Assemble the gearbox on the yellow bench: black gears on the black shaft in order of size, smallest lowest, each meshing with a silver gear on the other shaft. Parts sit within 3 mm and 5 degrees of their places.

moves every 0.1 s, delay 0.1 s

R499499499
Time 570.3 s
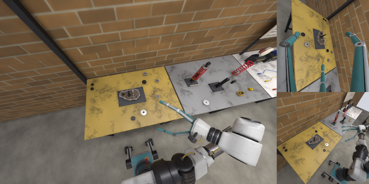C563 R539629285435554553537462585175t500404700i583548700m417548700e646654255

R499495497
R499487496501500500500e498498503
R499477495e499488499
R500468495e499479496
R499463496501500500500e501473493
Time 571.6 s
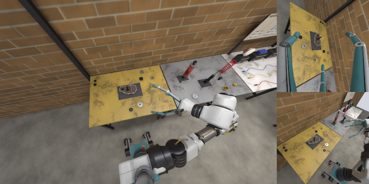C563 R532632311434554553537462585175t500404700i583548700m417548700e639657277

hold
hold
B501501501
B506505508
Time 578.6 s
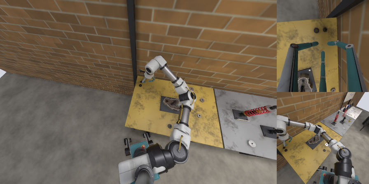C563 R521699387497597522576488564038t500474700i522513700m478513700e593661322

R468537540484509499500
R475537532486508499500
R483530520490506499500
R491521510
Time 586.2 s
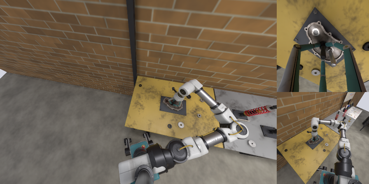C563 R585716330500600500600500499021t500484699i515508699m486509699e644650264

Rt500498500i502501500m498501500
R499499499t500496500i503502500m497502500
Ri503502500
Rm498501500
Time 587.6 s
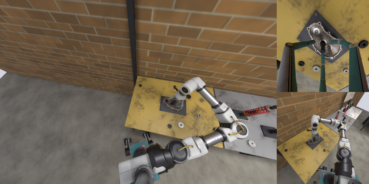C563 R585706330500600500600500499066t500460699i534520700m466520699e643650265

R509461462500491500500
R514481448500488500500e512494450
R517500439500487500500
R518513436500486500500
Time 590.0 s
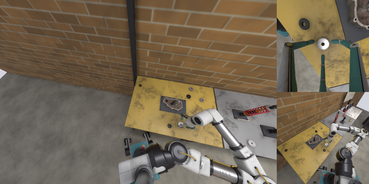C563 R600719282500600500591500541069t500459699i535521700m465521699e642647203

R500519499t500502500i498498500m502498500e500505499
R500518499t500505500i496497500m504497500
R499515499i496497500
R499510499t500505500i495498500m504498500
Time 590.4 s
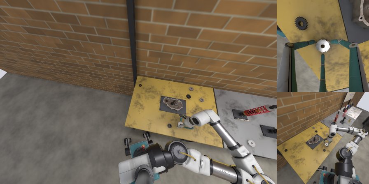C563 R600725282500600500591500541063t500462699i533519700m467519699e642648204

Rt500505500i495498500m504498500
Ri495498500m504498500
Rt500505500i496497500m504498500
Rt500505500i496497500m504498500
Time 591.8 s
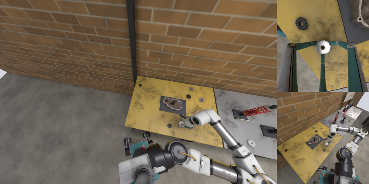C563 R600722282500600500591500542049t500469699i526515699m473516699e643648204

R495453534500486500500e513501547
R494455545500484500500e514500561
R493458551500483500500e512500568
R493460554500483500500e508501571
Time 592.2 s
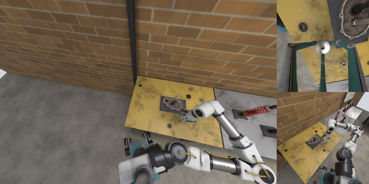C563 R599708294500600500583500555049t500469699i526515699m473516699e646648217

R492462555500483500500
R492466557500483500500
R492472558500483500500
R492481555501484500500
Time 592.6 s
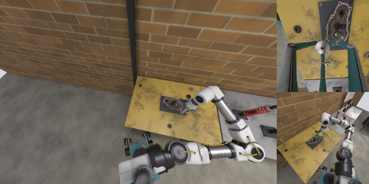C563 R597697311500600499571501570049t500469699i526515699m473516699e648648240

R493489549501486499500
R495496535501491499500
R497501522
R498502511501498500500
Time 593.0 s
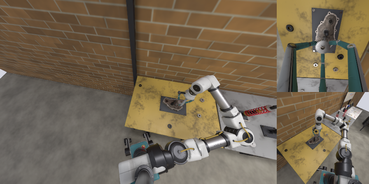C563 R595694326500600499561501579049t500469699i526515699m473516699e645648257

R499501505501499500500
hold
hold
hold
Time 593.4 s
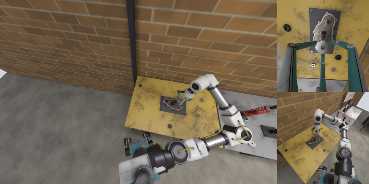C563 R595695328500600500560500580049t500469699i526515699m473516699e645649260

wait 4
R498501499
R498503499
R498506499
R498509499
R499514499i486493496
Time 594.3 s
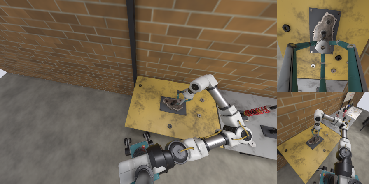C563 R595696328500600500560500580049t500469699i526515699m473516699e645649259

R499520499
R499526499
R499530499
R499532498
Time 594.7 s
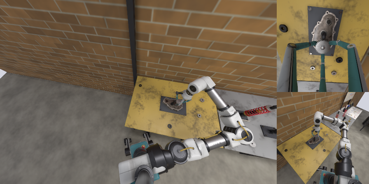C563 R595702329500600500560500580049t500469699i526516699m473515699e645649258

R499530499
R500524498
R500518499t500507498i489494497m511494497
Rt500502499i496498499m504498499
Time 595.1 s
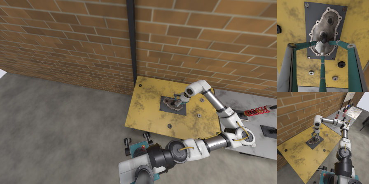C563 R595713328500600500560500580049t500469699i526516699m472515699e646648256

R499505499t500499500i501500500m499500500
R499501499t500499500i501501500m499501500
Rt500499500i501501500m498501500
Rt500498500i502501500m498501500
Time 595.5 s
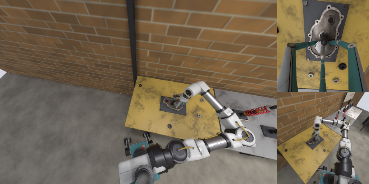C563 R595716329500600500560500580053t500468699i528516699m471516699e646648256

Rt500496500i504503500m497502500
Ri504502500m497502500
Rt500497501
Ri502500500
hold
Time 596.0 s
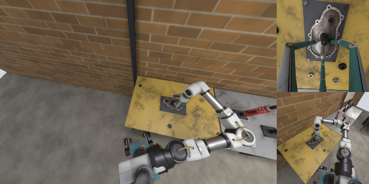C563 R595716329500600500560500580062t500462700i532519699m467518699e646648256

hold
R499491499
R499481499t500503500i498499500m502499500
R499465499t500505500i496498500m504498500
R497453500t500505500m504498500
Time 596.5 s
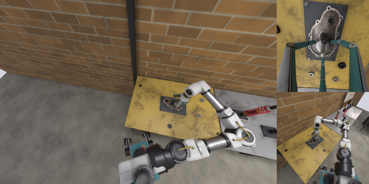C563 R595713329500600500560500580060t500464700i532518699m468518699e646648256

R488446507500502500500t500505500i496498500m504498500
R476448514500505500500t500504500i496498500m504498500
R460463525500508500500t500505499i495497499m506497499
R449480532500509499500t500501500i499499500m501499500e476506565
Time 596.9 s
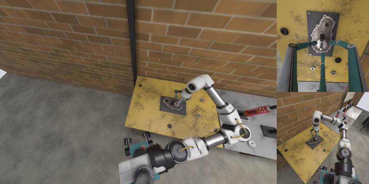C563 R591697332500600500562500578048t500470700i527516699m473515699e644649262

R442494537500510499500i499500500m501500500
R439502539500510500500m499501501
R439507539500511500500
R439510539500511500500
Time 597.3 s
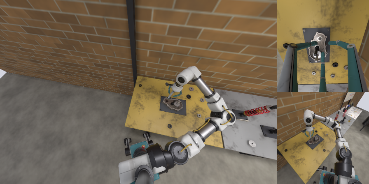C563 R573695343500600500570500571046t500471700i525515699m475515700e635651283

R439512538501511500500
R439514538501510500500
R439514538501510500500
R439514539501510500500
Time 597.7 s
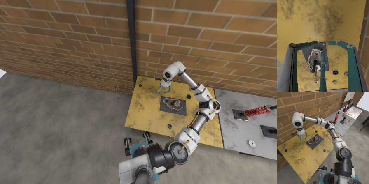C563 R554699356500600499578500562046t500471700i525515699m474515700e622653301

R439514539501510500500
R439515538501510500500
R440515538501511500500
R440515538501511500500e442501531
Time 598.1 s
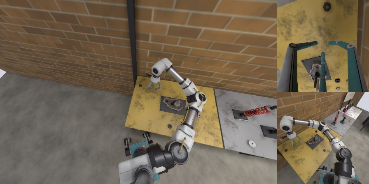C563 R535704369500600499585500553046t500471700i525515699m474515700e605655315

R440514538501511501500
R441515538502510500500
R446519534502509500500
R455523528501508500500
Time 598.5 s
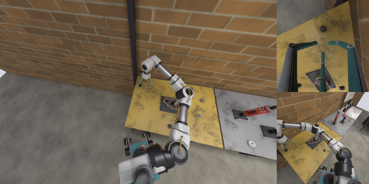C563 R516710381500600499591500542046t500471700i525515699m474515700e586655325

R470522518501506500500
R483518509501504501500
R493512504
R497507501
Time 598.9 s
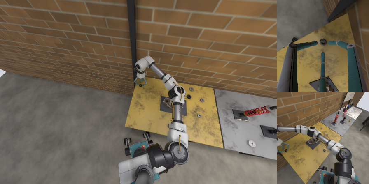C563 R507717388500600499593500536046t500471700i525515699m474515700e573657329

R498503500501501500500
hold
hold
hold
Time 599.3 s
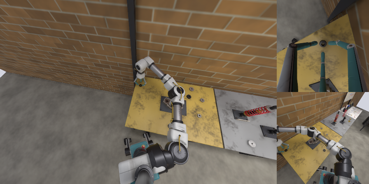C563 R507718388500600500593500535046t500471700i525515699m474515700e573658329

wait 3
R500504498
R500510498
R500516498
R500519499t500503500i499499501m503498500
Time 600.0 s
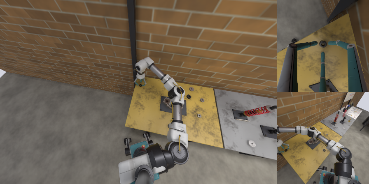C563 R507720388500600500594500535046t500471700i525515699m474515700e573658329

R500518499t500505500i497497501m505497500
R500515499t500505500i496497500
R500510499t500505500i495497500m505497500
Rt500505500i495497500m505497500
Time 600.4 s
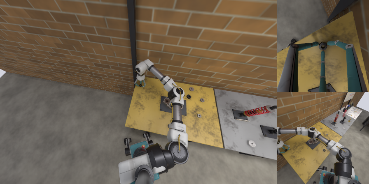C563 R507726388500600500594500535036t500476700i522512700m479512700e573661328

Rt500505500i495497500m505497500
Rt500505500i495497500m505497500
Rt500502499i497499499m502498499
Rt500505498i492496497m508495497
Rt500509497i487493495m513493495
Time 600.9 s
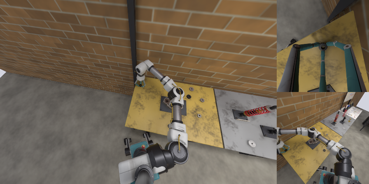C563 R507727388500600500594500535028t500481700i518510700m483510700e573662328

R499497499t500511496i485491494m515492494
R499490498i486492495
R501481497
R508468492500502500500
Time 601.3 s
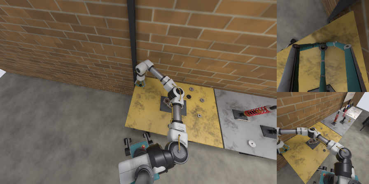C563 R507727388500600500594500535025t500482699i517510699m484510699e573662328

R518459485500505500500t500510498
R532460475500508500500
R544466466500510500500
R553473460500511500500
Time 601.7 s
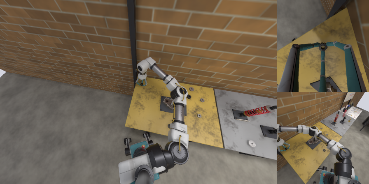C563 R512716385500600500595500532025t500482699i517509699m484510699e579657327

R556477457499511500500
R558479455499512500500
R557480455499512500500
R558480455499512499500
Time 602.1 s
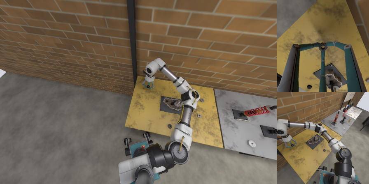C563 R529708372499600501598500520025t500482699i517509699m484510699e599656319

R557480455499511499500
R557480455499511499500
R558480455499511500500
R558480456499511500500
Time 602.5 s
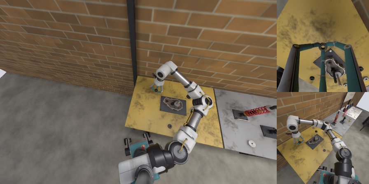C563 R547703358500600501600500507025t500482699i517509699m484510699e616655307

R558480456499512500500
R557481455499512500500
R557483455499512500500
R554486458499510499500
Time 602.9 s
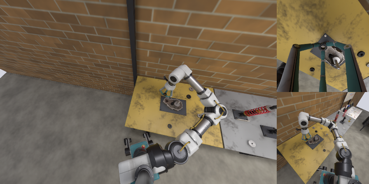C563 R566697345499600500600501494025t500482699i517509699m484510699e631652291

R548490462499509499500
R536496471499507499500
R523501481
R512503489500502500500
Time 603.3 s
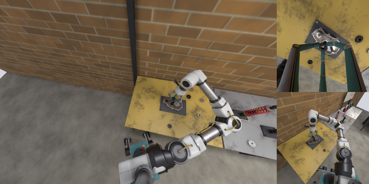C563 R582694333500600500599500483025t500482699i517509699m484510699e640650273

R505503495
R502501497
hold
hold
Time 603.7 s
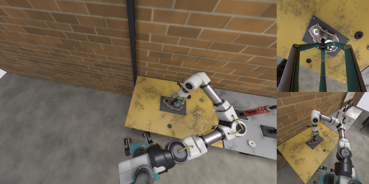C563 R585695330500600500598500482025t500482699i517509699m484510699e642650268

Rt500510497i485493495m514491495
hold
hold
hold
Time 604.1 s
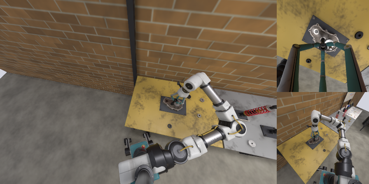C563 R585695330500600500598500482025t500482699i517510699m483509699e642650268

R499500499
R498503499
R498506499
R499510499i487491495m515493495
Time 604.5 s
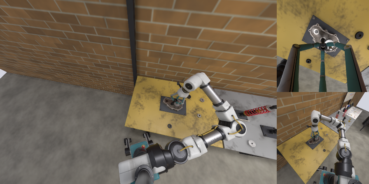C563 R585696330500600500598500482025t500482699i516511699m483509699e642650268

R499516498
R499523498
R499529498
R499532499
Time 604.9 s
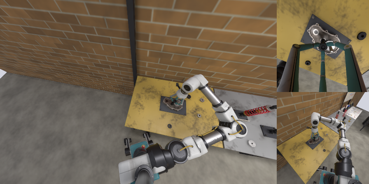C563 R585702330500600500598500482025t500482699i517510699m484510699e643650267

R499527499
R499521499t500508498i489494497m511494497
R499512499t500503499i496498499m504498499
Rt500499500i501500500m499500500
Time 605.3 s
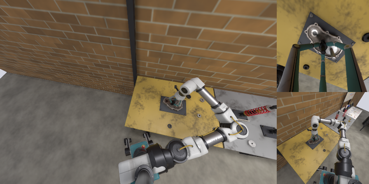C563 R585711330500600500598500482026t500482699i517510699m484510700e643650265

Rt500498500i501501500m499500500
Rt500498500i501501500m499501500
Rt500498500i502501500m498501500
Rt500496500i504502500m496502500
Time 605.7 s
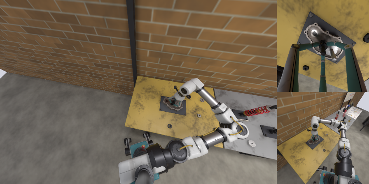C563 R585712330500600500598500482030t500479699i519511700m482511700e644650264

Rt500496500i503502500
hold
hold
Rm499500500
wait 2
R499491499t500494501i504502500m495503500
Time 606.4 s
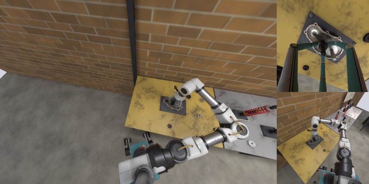C563 R585712330500600500598500482039t500475699i522513700m478513700e644650264

R500481499t500488501i509505500m491506500
R501464500500499500500t500489500i510506500m490506500
R505452503500498500500
R518454513500495500500
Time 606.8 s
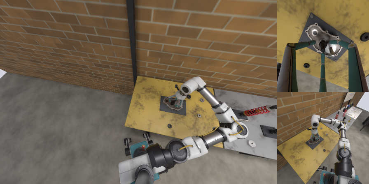C563 R585705331500600500598500482060t500463700i531518700m469519700e643650265

R534464524500491500500t500499500
R548481534500489499500
R556495539500488499500
R559506541500487499500
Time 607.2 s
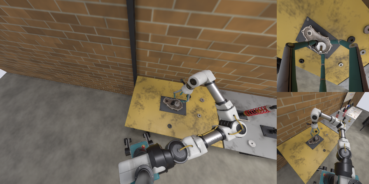C563 R596695339499600500600501491064t500462700i533519700m467519700e643650268

R559513541500487499500
R559517541501487499500
R559520541501487499500
R559521541501487499500
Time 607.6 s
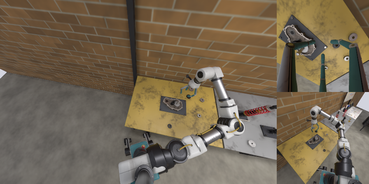C563 R615699352499600499600501505064t500462700i533519700m467519700e642650270

R558521541501487499500e490504525
R558521541501487499500e486503529
R557521540501487499500
R551525536501488499500
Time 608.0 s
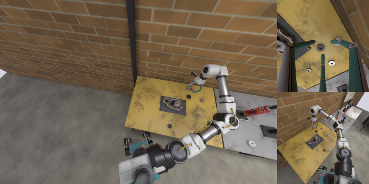C563 R634706366499600499598501519064t500462700i533519700m467519700e638652277

R543528530501489499500
R529526520501492498500
R516520511501494498500
R506513504
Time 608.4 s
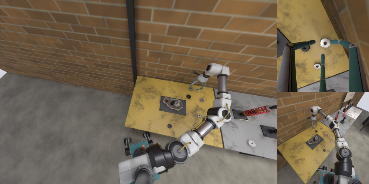C563 R647715375499600499595501530064t500462700i533519700m467519700e633653287

R502507501
hold
R499500499
R499499499501500500500
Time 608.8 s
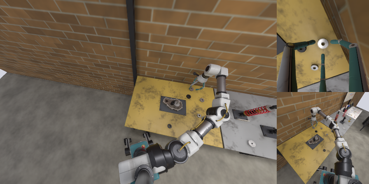C563 R648718376500600499595500532064t500462700i533519700m467519700e632654288

hold
hold
hold
hold
R499503498
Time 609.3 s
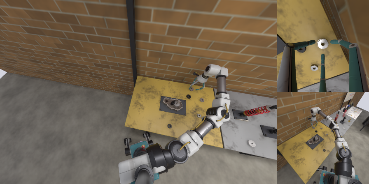C563 R648719377500600500595500532064t500462700i533519700m467519700e632654288

R499509498
R499516498
R499519499t500503500i497498500m503498500
R499518499t500505500i495497500m505497500
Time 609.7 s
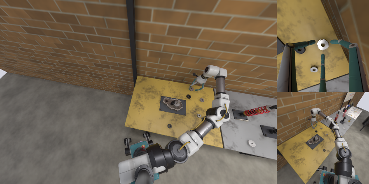C563 R648722377500600500595500532063t500462700i533519700m467519700e632655288

R499515499t500505500
R499509499t500505500i495497500m505497500
Rt500505500i495497500m505497500
Rt500505500i495497500m505497500
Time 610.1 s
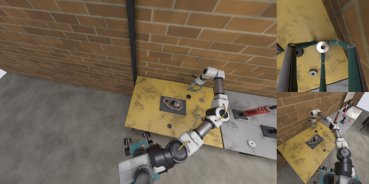C563 R648727377500600500595500532050t500469700i527516700m473516700e632657287

Rt500505500i495497500m505497500
Rt500501499i498499499m502498499
Rt500505498i492496497m508495497
Rt500510497i487493496m513492496
R499497498t500512498i485491496m515492496
R499490498t500511498i486492496m515492496
R498481497500499500500
